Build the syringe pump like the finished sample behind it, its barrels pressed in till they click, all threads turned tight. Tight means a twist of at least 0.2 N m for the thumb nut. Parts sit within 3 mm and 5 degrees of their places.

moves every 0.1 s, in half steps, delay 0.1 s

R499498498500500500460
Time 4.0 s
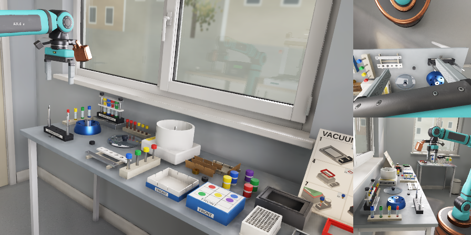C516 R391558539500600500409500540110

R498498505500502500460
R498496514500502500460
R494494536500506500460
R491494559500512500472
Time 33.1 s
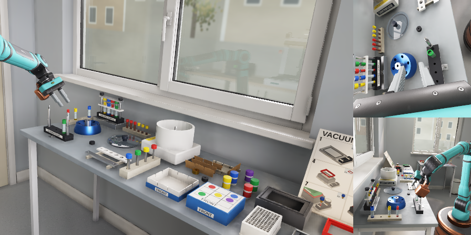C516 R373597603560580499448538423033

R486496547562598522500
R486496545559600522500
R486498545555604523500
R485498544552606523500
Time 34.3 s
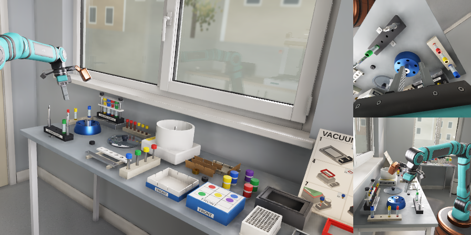C516 R365597627521598500463508592033

R483510556516616523500
R482516562511610522500
R483526567507600521500
R484538563503576516500
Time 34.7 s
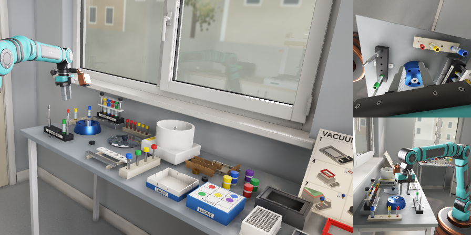C516 R362599637508600500528498596033

R490548549501544511500
R493548527
R498538511
R500522503
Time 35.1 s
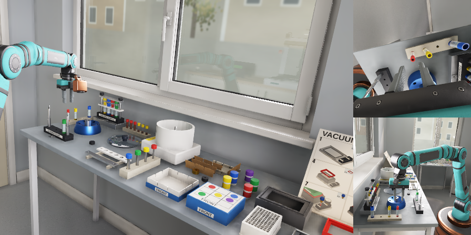C516 R360607646500600500558500581033

hold
R500502497
hold
hold
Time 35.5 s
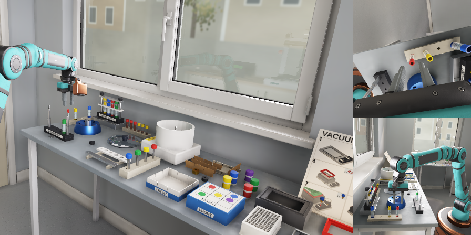C516 R359610647500600500558500581033

hold
R500506497
R500518497
R500536497
R502548499
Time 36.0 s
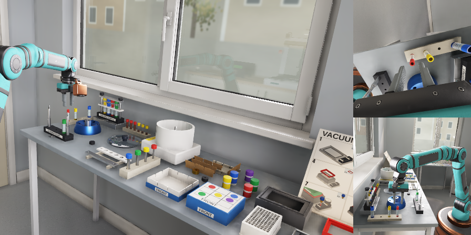C516 R359612647500600500558500581033

R502544499
R500534497
R500518497
R500508497
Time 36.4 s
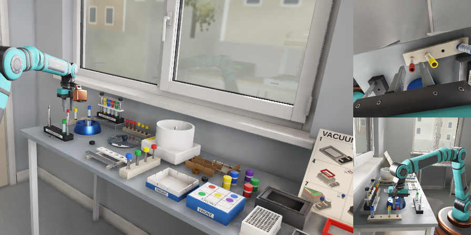C516 R359619647500600500558500581033

hold
hold
R500498497500500500467
hold
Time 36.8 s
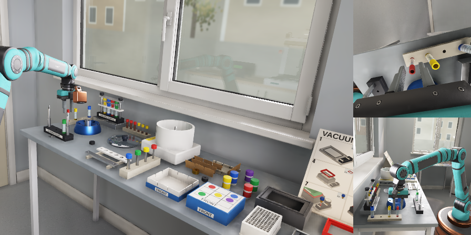C516 R359621647500600500558500581033

hold
hold
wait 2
R502488499
R502476499
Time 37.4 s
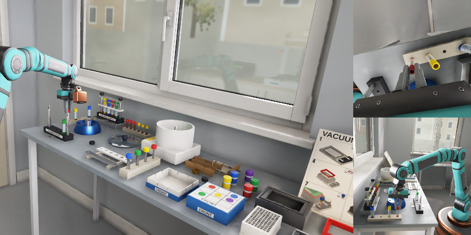C516 R359621647500600500558500581013

R502452496
R501428492
R503400480
R507382465
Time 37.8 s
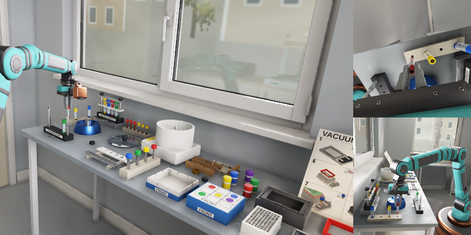C516 R360613646500600500558500581013

R512378437
R518388408
R522414380
R527442363
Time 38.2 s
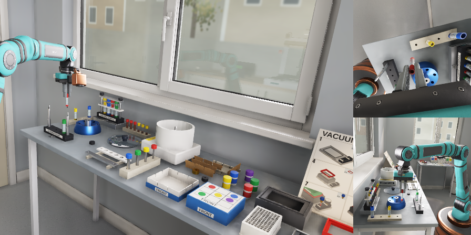C516 R362594636500600500558500581013

R530474353
R531500350
R527526355
R524548369
